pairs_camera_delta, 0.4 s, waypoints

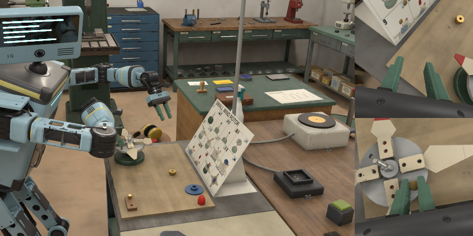R -248 109 1837, 52 73 45, 25 38 -89, 13. L -55 -5 2006, 39 91 -14, -76 23 -61, 35. Base. Camera 933, 3 -92 -38

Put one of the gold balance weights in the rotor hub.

R: position x=+0 y=+8 z=+3 rotation rx=-0.2 ry=+0.0 rz=-0.1 grip=-13 | L: position x=+0 y=+0 z=+0 | base forward=+0 left=+0 turn_left=+0.0
